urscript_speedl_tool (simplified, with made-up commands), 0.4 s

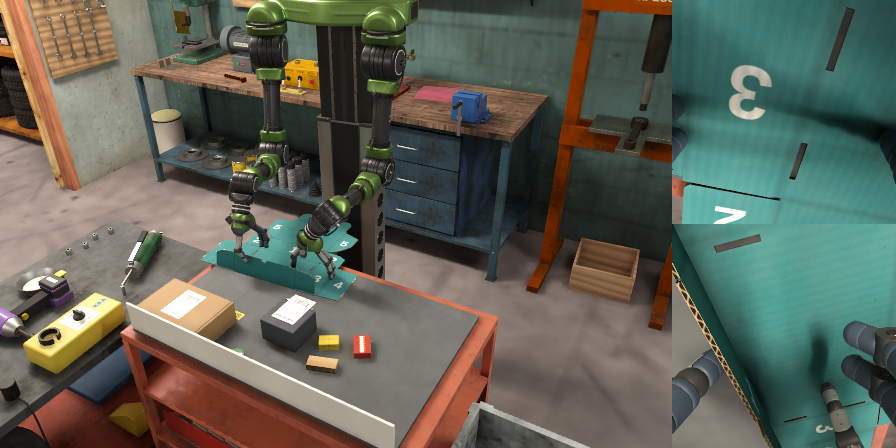R -320 1065 1607, 24 97 -3, 57 -12 81, 72, tips 0 -45 146, 12 45 147, -12 44 147. L -127 1120 1559, 1 100 -1, -94 1 33, 123, tips 0 71 145, 12 -69 146, -12 -69 146. Base. Camera 1968, -2 52 86, 100 4 0

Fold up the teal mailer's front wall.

right: speedl(in_tool([0.014, 0.049, 0.033, 0.09, 0.00, -0.03]), a=5)
right: rq_move(139)
right: set_thumb([0.000, 0.000, 0.000])
right: set_index([0.000, 0.000, 0.000])
right: set_middle([0.000, 0.000, 0.000])
left: speedl(in_tool([0.000, 0.000, 0.000, 0.00, 0.00, 0.00]), a=5)
left: rq_move(37)
left: set_thumb([0.000, -0.003, 0.002])
left: set_index([0.000, 0.000, 0.000])
left: set_middle([0.000, 0.003, 0.000])
set_base([0.000, 0.000, 0.000])
